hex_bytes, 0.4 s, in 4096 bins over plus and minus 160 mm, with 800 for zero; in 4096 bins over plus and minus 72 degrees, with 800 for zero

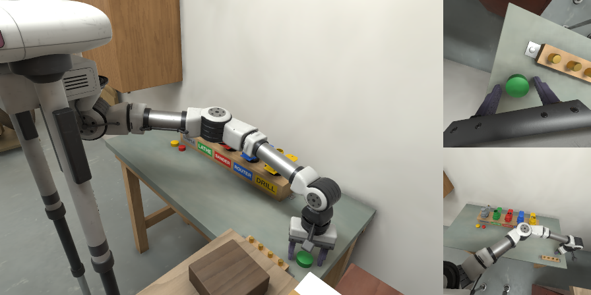R 250 625 500, 0 100 0, -97 0 24, 67. Base. Camera 640, 2 49 87, 100 -3 0

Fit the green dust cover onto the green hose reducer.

7FE80080F800800800B26800800800
